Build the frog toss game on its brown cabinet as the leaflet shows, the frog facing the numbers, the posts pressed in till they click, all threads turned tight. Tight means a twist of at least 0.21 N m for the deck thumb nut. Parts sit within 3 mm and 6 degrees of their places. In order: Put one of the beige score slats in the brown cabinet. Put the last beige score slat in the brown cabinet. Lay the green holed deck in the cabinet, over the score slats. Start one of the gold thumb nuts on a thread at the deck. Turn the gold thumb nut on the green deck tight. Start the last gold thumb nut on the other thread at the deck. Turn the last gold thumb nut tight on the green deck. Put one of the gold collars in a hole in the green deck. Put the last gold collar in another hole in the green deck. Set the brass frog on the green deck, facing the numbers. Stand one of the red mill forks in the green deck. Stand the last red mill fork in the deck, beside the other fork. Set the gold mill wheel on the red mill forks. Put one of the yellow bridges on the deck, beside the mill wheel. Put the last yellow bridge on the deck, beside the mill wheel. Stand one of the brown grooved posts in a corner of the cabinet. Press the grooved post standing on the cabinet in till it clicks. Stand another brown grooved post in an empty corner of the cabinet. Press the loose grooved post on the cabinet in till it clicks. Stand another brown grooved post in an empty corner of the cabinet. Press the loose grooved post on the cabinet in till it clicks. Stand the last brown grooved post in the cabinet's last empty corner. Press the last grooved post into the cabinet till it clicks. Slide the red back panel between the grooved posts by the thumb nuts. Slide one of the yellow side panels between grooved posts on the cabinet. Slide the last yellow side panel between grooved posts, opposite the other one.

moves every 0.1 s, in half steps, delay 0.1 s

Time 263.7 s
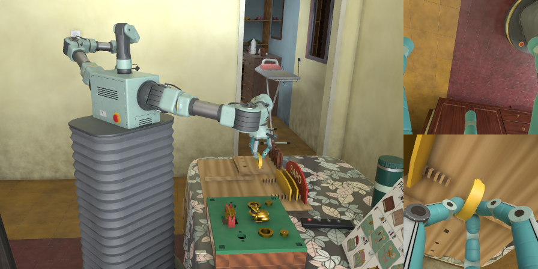C518 R563646625500600500400500492014t500482646i510509644m491509644e539585562 L382601786500600500573500432142t500582647i571459647m429459647e326539743

R455482339i498494498m502493497
R455480339e395420392
R456480340e388426403
R456480340e381432413
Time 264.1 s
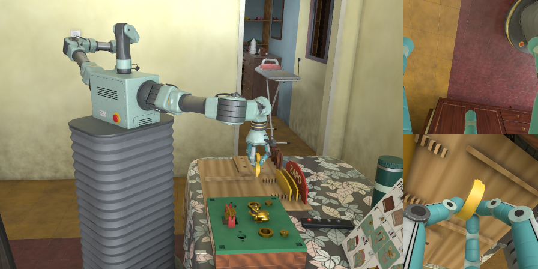C518 R556643598500600500400500492014t500481647i511509644m490509644e524572540 L382601786500600500573500432142t500582647i571459647m429459647e327538743

R457480339e377436424
R456482337e376442436
R456482337i498493498m501493498e376448446
R455482339e384456458
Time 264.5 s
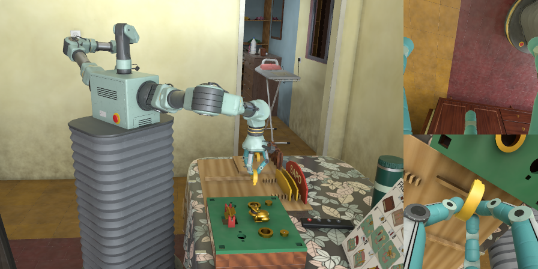C518 R549641571500600500400500492014t500481647i511509644m490509644e503561526 L382601786500600500573500432142t500582647i571459647m429459647e327539743

R455482339e388462467
R456482337498500501500e397468475
R456482337e408476482
R456484337i496496498m504495498
